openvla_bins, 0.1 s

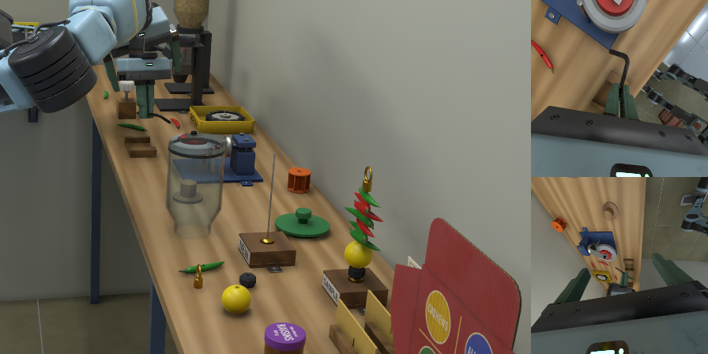R -221 -191 1639, 7 68 73, -92 33 -22, 110. L -265 -142 1963, 3 99 13, -78 10 -61, 5. Base. Camera 643, 8 -94 -33

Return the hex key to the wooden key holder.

124 129 120 131 128 124 255 123 132 136 144 146 118 0 128 128 128
